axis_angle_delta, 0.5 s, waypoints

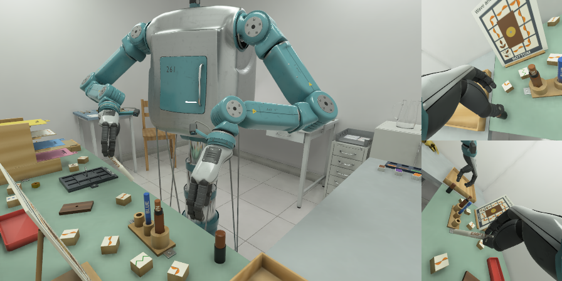R 374 -80 179, 31 18 -93, 64 68 35, 8, tips 15 35 125, 22 57 125, 5 59 125. L 415 268 128, 3 -7 -100, -97 -24 -1, 42, tips 15 -18 124, 24 -75 125, 6 -75 125. Base. Camera 803 512 417, -83 -48 -28, -50 87 1

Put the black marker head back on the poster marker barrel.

right position: 0.0 0.0 0.0; rotation: -0.85 -0.52 0.07 0.8; gripper: 0.0; thumb: 0.3 1.1 -0.3; index: -0.1 -0.9 -0.4; middle: -0.1 -0.3 -0.1
left position: -0.9 3.9 -1.7; rotation: 0.95 0.31 0.04 4.0; gripper: 4.2; thumb: 0.0 0.0 0.0; index: 0.0 0.0 0.0; middle: 0.0 0.0 0.0
base: -0.1 0.0 0.0
